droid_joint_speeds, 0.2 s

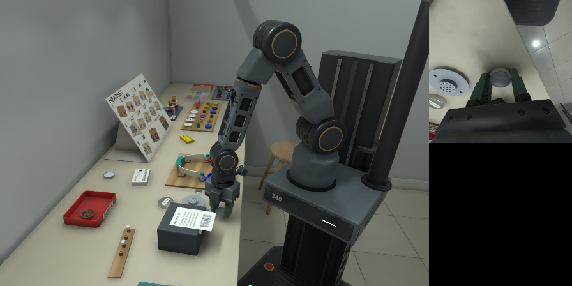R joints 34 27 137 0 16 -45, 309 -167 16, 0 0 -100, -20 98 0, 38. Torso joints 503. Base. Camera 898 312 621, -67 -59 -44, -67 74 3

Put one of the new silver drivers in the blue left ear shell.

[0.18, -0.45, 0.07, 0.00, 0.38, -0.45, 0.65, 0.000, 0.000, 0.000, 0.00]
